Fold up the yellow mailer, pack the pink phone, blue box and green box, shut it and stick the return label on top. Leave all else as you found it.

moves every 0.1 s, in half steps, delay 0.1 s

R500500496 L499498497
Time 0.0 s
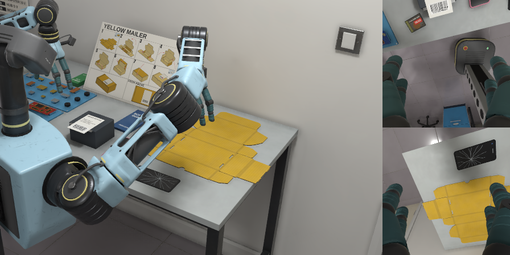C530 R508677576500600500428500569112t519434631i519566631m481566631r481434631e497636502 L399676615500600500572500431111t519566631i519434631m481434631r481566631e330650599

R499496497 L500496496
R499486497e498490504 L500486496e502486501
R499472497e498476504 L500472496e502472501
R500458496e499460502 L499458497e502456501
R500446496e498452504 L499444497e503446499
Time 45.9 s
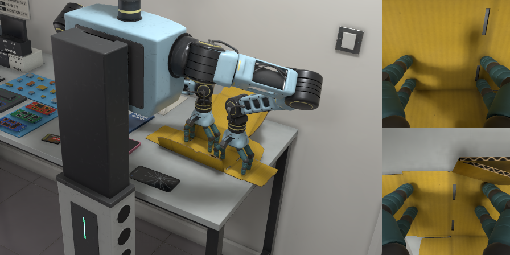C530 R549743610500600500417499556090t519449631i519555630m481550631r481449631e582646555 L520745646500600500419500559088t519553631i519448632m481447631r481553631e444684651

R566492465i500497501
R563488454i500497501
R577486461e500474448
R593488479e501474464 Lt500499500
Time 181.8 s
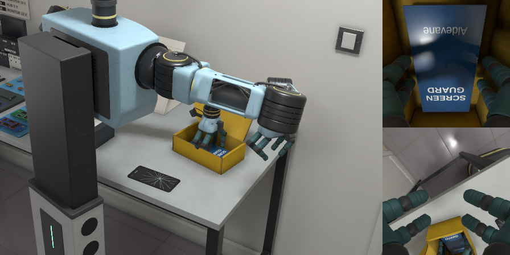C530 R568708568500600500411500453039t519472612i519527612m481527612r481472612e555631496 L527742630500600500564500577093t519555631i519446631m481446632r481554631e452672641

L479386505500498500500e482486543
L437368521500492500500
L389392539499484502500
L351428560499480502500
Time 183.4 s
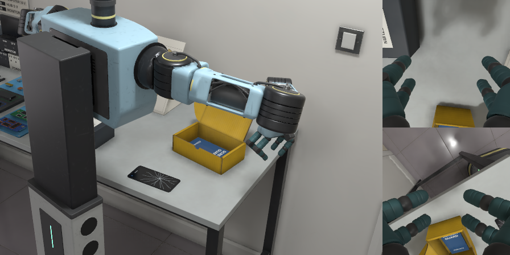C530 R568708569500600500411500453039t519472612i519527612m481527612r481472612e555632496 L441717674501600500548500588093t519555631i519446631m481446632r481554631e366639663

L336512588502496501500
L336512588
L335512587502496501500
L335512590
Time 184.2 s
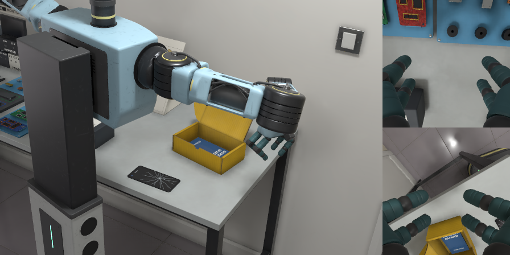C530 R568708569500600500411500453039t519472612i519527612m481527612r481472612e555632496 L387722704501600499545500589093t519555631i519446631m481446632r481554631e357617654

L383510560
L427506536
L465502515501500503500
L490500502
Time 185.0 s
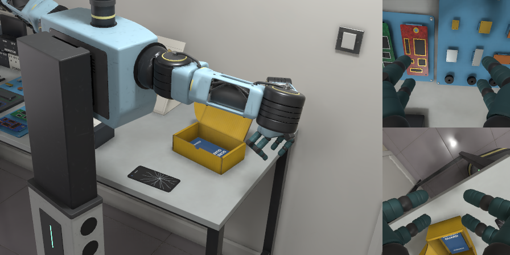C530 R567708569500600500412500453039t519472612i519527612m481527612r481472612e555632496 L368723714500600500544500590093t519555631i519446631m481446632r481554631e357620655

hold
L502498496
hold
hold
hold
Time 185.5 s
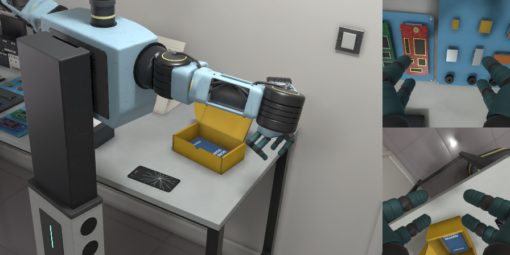C530 R567708569500600500412500453039t519472612i519527612m481527612r481472612e555632496 L368723714500600500544500590093t519555631i519446631m481446632r481554631e357620655

B500501500
B503508496
B508521488
B514535480
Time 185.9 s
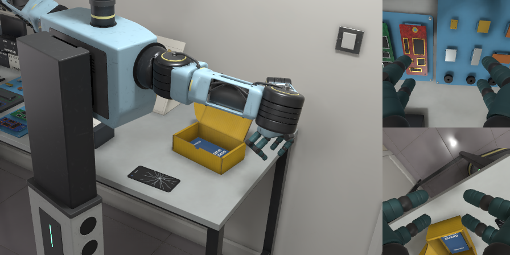C530 R567709569500600500411500455039t519472612i519527612m481527612r481472612e553632498 L369722717500600501545499589093t519555631i519446631m481446632r481554631e357620660

B518545474
B521551471
B521552471
B518546474
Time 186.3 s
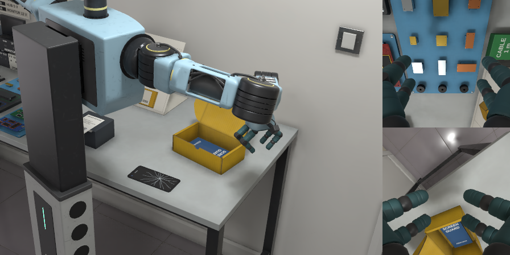C530 R557708581500600499408500462039t519472612i519527612m481527612r481472612e539632509 L372724744500600500552500585093t519555631i519446631m481446632r481554631e356620685

B514536480
B509522487
hold
hold
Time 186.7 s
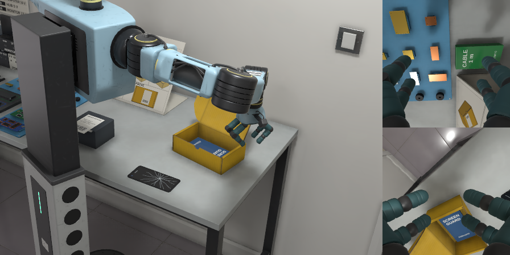C530 R553708586500600499406500466039t519472612i519527612m481527612r481472612e531632514 L375724756500600500556500583093t519555631i519446631m481446632r481554631e357620699

hold
hold
hold
hold
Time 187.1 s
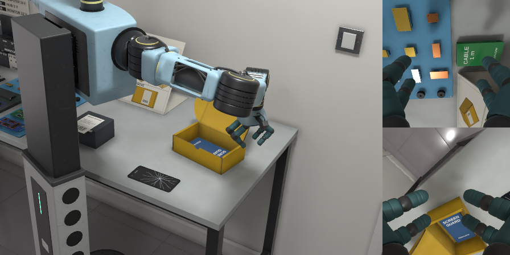C530 R554708585500600500406500466039t519472612i519527612m481527612r481472612e532632515 L376723755500600500556500583093t519555631i519446631m481446632r481554631e357620698

hold
hold
hold
L517510520500498500500t500509500i500490499m500490499r500510500
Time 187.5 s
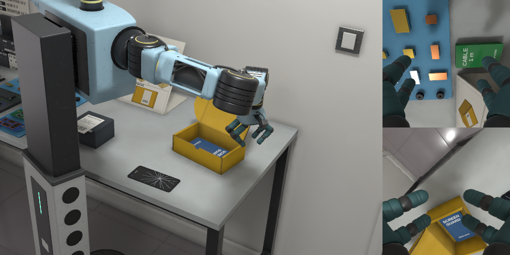C530 R554708585500600500406500466039t519472612i519527612m481527612r481472612e532632515 L375723755500600500555500583093t519555631i519446631m481446632r481554631e357620698

L532526546500496500500t500511500i500488499m500488499r500512500
L546538567500492500500
L547544570502492501500i500495500r500505500
L542556554m500498500
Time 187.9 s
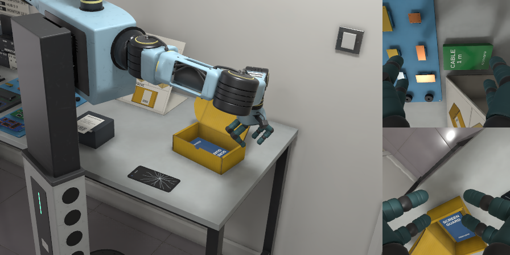C530 R554708585500600500406500466039t519472612i519527612m481527612r481472612e532632515 L381728765500600499553501585111t519566631i519434631m481434631r481566631e362633703

L533568536503496499500
L520568517
L510558507
L502542501
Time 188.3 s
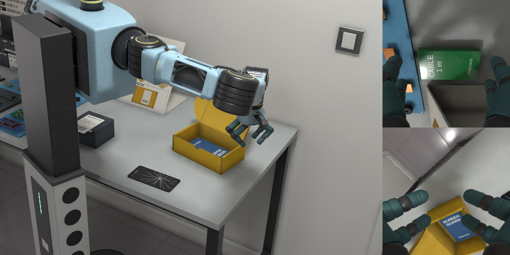C530 R554708585500600500406500466039t519472612i519527612m481527612r481472612e532632515 L386739769501600499551500586111t519566631i519434631m481434631r481566631e369646705

L498532499
L498518499
L499508497502500501500
hold
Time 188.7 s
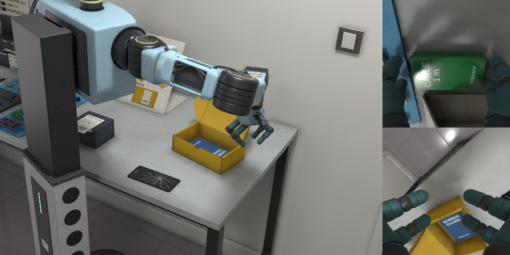C530 R554708585500600500406500466039t519472612i519527612m481527612r481472612e532632515 L386743770500600500551500586111t519566631i519434631m481434631r481566631e371649705

hold
hold
L501500498t500487500i500512500m500513500r500488500
L501502498
Lt500488500i500511500m500512500r500488500
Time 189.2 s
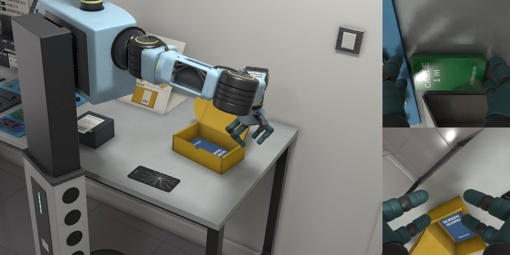C530 R554708585500600500406500466039t519472612i519527612m481527612r481472612e532632515 L386744769500600500551500586104t519560631i519439632m481439631r481561632e371649705

Lt500493500i500503500m500511500r500489500
Lt500495501i500507502m500507502r500494502
Lt500488502i500520503m500520503r500482503
Lt500480502i500534502m500533502r500470502
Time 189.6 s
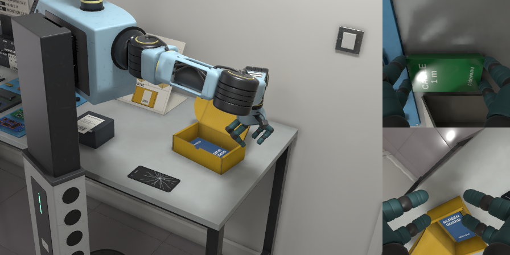C530 R554708585500600500406500466039t519472612i519527612m481527612r481472612e532632515 L386744769500600500551500586092t519553631i519445632m481445632r481554632e371649705

Lt500478501i500535500m500535500r500467500
L500494500i500534500m500534500r500468500
L500486500
L486460484
L462422455
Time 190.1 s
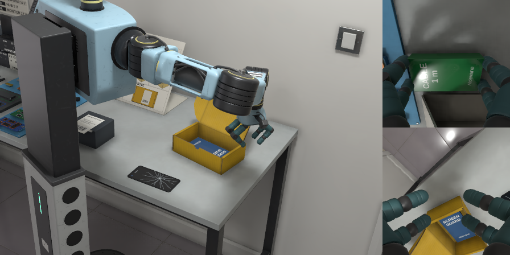C530 R554708585500600500406500466039t519472612i519527612m481527612r481472612e532632515 L386742769500600500551500586092t519553631i519445632m481446632r481554632e370647705

L444406417500498500500
L438412377500494500500
L468438350498486499500
L520458341496474498500e479376462
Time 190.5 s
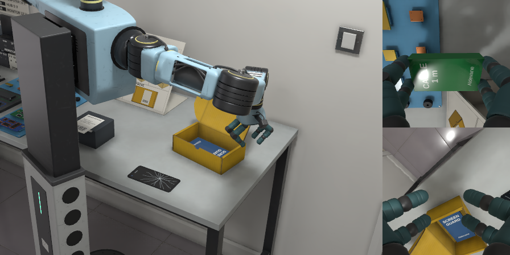C530 R553708585500600500406500466039t519472612i519527612m481527612r481472612e532632515 L377728753500600503549498587092t519553631i519445632m481446632r481554632e358621700

L574474347496462498500e494414472
L609482356496456500500
L629490367496452498500
L640494375496452498500
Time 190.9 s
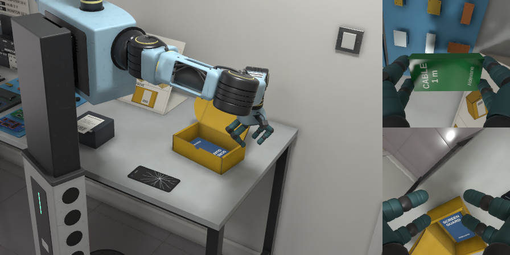C530 R554708585500600500406500466039t519472612i519527612m481527612r481472612e532632515 L392725729499600502528499596092t519553631i519445632m481446632r481554632e358609696

L645496382497450496500
L648498386496450498500
L648498390499450497500
L650498391499450497500
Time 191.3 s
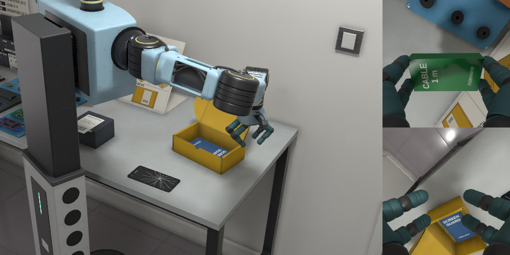C530 R554708585500600500406500466039t519472612i519527612m481527612r481472612e532632515 L420725708499600500496500600092t519553631i519445632m481446632r481554632e360620701

L649496393501450498500
L649496393501448498500
L647494392501448498500e592698496
L646492389501448498500e622684483
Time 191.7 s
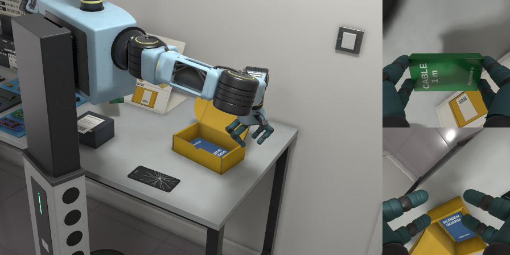C530 R554708585500600500406500466039t519472612i519527612m481527612r481472612e532632515 L441724693499600501470499596092t519553631i519445632m481446632r481554632e368651703

L646490385501448498500e645662470
L645488384498448499500
L644486381499448497500
L643486383499450497500
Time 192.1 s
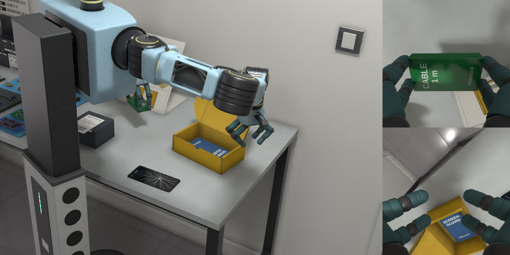C530 R554708585500600500406500466039t519472612i519527612m481527612r481472612e532631515 L466723674499600500443499582092t519553631i519445632m481446632r481554632e394675697

L643486383501454498500
L644490386501462498500
L645494387499474497500
L648498390499486497500
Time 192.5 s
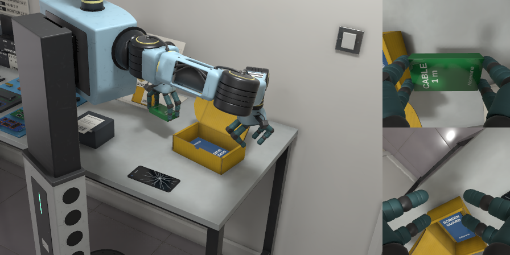C530 R554708585500600500406500466039t519472612i519527612m481527612r481472612e532631515 L490721656498600501425498566092t519553631i519445632m481446632r481554632e422684683

L649500393
L648502395
L635504402
L617502415e605428420
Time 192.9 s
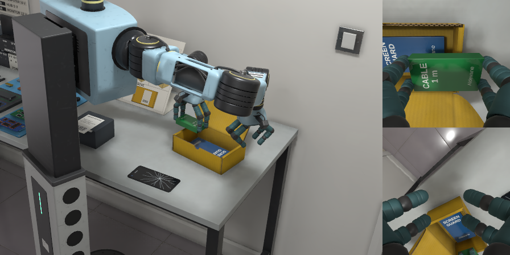C530 R554708585500600500406500466039t519472612i519527612m481527612r481472612e532631515 L516722638498600501423498564092t519553631i519445632m481446632r481554632e446677667

L583502440e576434445
L548500469e543456473
hold
hold
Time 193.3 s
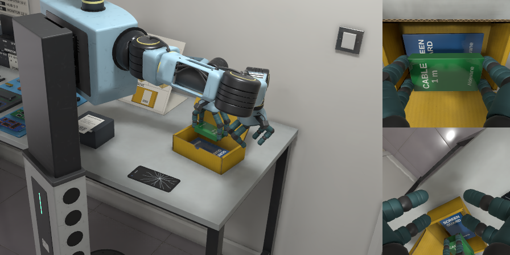C530 R554708585500600500406500466039t519472612i519527612m481527612r481472612e532632515 L527722630499600501424498564092t519553631i519445632m481446632r481554632e456669659

hold
hold
hold
hold
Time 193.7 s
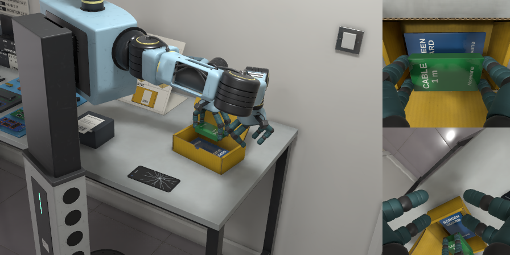C530 R554708585500600500406500466039t519472612i519527612m481527612r481472612e532632515 L527722630500600501424499565092t519553631i519445632m481446632r481554632e456669660

hold
L495498502
hold
hold
hold
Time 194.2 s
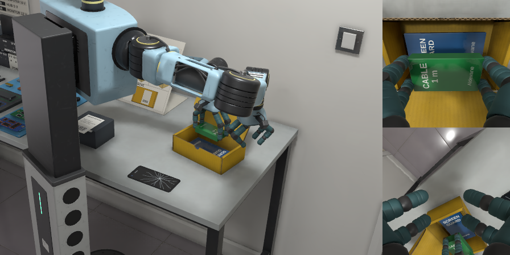C530 R554708585500600500406500466039t519472612i519527612m481527612r481472612e532632515 L527722630500600500424500565092t519553631i519445632m481446632r481554632e456669660

L496528500
L494554499
L494568499
L494562499
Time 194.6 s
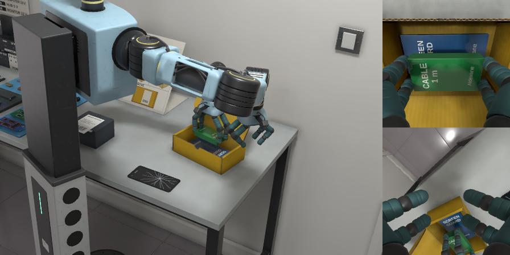C530 R554708585500600500406500466039t519472612i519527612m481527612r481472612e532632515 L526729630499600500424499565092t519553631i519445632m481446632r481554632e455670659

L496546500e501500494
L496536500e504494497
L497526501e506492501
L497520501e505492498
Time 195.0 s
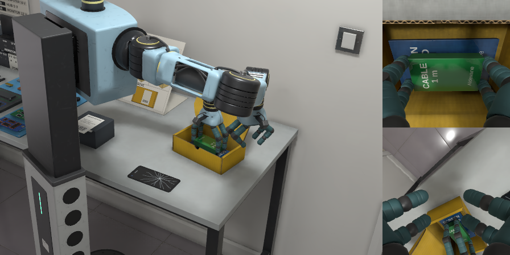C530 R554708585500600500406500466039t519472612i519527612m481527612r481472612e532632515 L526737630500600501424499565092t519553631i519445632m481446632r481554632e455670658

hold
L497504501
hold
hold
hold
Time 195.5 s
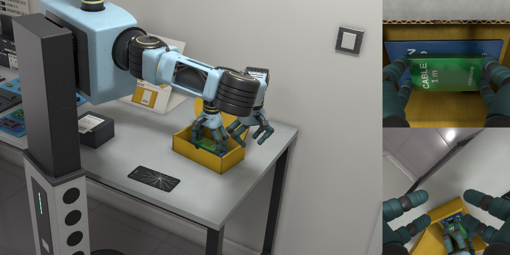C530 R554708585500600500406500466039t519472612i519527612m481527612r481472612e532632515 L526738630500600500424500565092t519553631i519445632m481446632r481554632e456670658

L497500501500498500500t500484501i500525501m500525501r500477501
Lt500495501i500508501m500508501r500492501
Lt500501500i500499500m500499500r500501500
Lt500503500i500497500m500497500r500503500
Lt500505500i500496500m500496500r500505500
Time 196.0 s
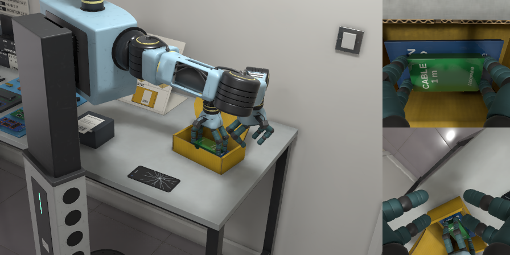C530 R554708585500600500406500466039t519472612i519527612m481527612r481472612e532632515 L526738630500600500423500564097t519556631i519442631m481443631r481556631e456670658

Lt500510500i500492500m500492500r500509500
Li500492500m500492500r500508500
Lt500505500i500497500m500496500r500504500
hold
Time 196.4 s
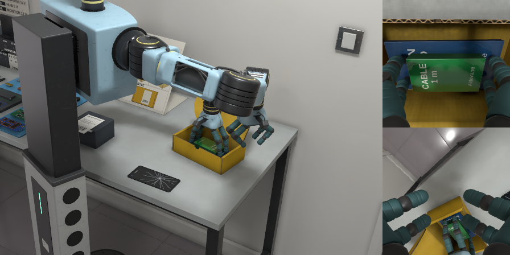C530 R554708585500600500406500466039t519472612i519527612m481527612r481472612e532632515 L526738630500600500423500564111t519565631i519436631m481436631r481564632e456670658

Lt500499500
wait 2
Rt500499502i500502502m500502502r500499502
Rt500490511i500510511m500510511r500490511
Rt500477518i500524518m500524518r500476518
Rt500468517i500533517m500533517r500467517
Rt500474509i500529510m500529510r500472510
